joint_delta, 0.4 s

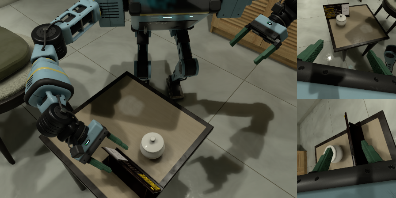R joints -44 141 86 57 -44 61 -31, 779 -231 590, 24 71 -67, 63 -63 -45, 72. L joints 36 102 26 134 -50 41 -34, 491 213 736, 35 -74 -58, -93 -35 -11, 110. Torso joints 34. Camera 1092 -157 1241, -63 5 -77, 7 100 1

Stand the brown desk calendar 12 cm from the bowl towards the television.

R547474515511484552533538 L501501501500501501501500 T499
